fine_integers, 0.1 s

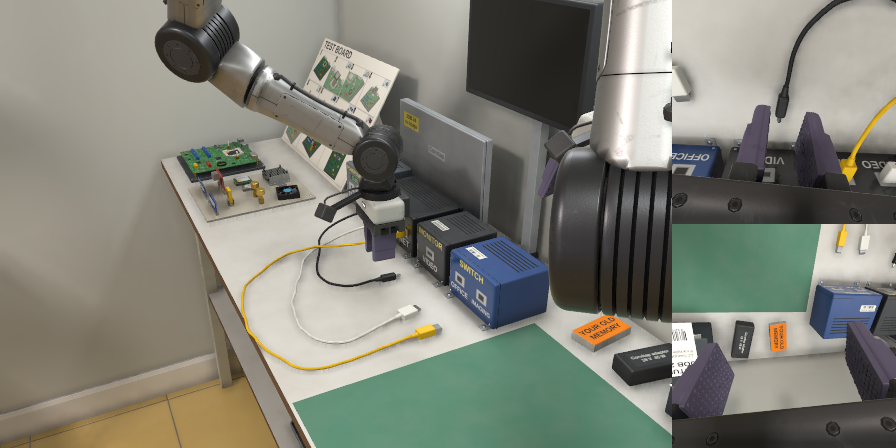R 170 -190 274, 0 29 -96, 21 94 29, 94. L 269 167 68, 0 0 -100, 59 81 0, 25. Base. Camera -518 -371 604, 70 56 -45, 61 -79 -5
17024,-18977,27414,-3247,-30646,-4557,9400,26901,16717,6843,-9669,-29887,-65,2470,0,0,0

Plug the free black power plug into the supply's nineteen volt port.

17024,-18978,27414,-3248,-30645,-4557,9400,26939,16687,5205,-9664,-29885,-63,2470,2,-3,-5
